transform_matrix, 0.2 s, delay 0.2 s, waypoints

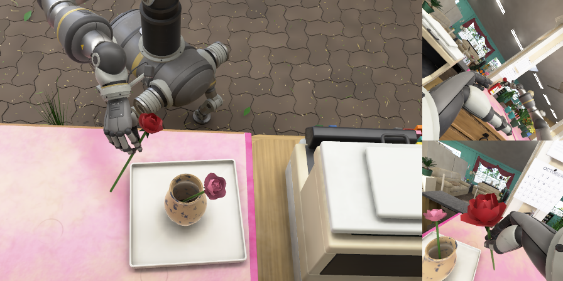R 659 -618 599, 43 2 -90, 63 -72 29, 0, tips 14 32 105, 18 43 106, 4 45 105, -11 38 102, -24 40 92. L 477 33 594, -42 -89 17, -91 42 -3, 81, tips 13 10 103, 18 -89 104, 3 -89 105, -11 -90 102, -24 -88 86. Camera 1133 -938 1554, -33 41 -85, 70 71 6
right matrix: 0.642 0.634 0.431 0.659 0.696 -0.718 0.019 -0.618 0.322 0.288 -0.902 0.599; gripper: 0.000; thumb: 0.014 0.032 0.105; index: 0.018 0.043 0.106; middle: 0.004 0.045 0.105; ring: -0.011 0.038 0.102; little: -0.024 0.040 0.092
left matrix: 0.045 -0.908 -0.417 0.477 0.171 0.418 -0.892 0.033 0.984 -0.031 0.174 0.594; gripper: 0.081; thumb: 0.013 0.010 0.103; index: 0.018 -0.089 0.104; middle: 0.003 -0.089 0.105; ring: -0.011 -0.090 0.102; little: -0.024 -0.088 0.086

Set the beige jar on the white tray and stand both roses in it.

right matrix: 0.756 0.418 0.504 0.694 0.447 -0.892 0.069 -0.596 0.479 0.173 -0.861 0.619; thumb: 0.015 0.045 0.100; index: 0.017 0.037 0.104; middle: 0.004 0.040 0.104; ring: -0.011 0.039 0.102; little: -0.023 0.041 0.092
left matrix: 0.045 -0.908 -0.417 0.477 0.171 0.419 -0.892 0.033 0.984 -0.031 0.174 0.595
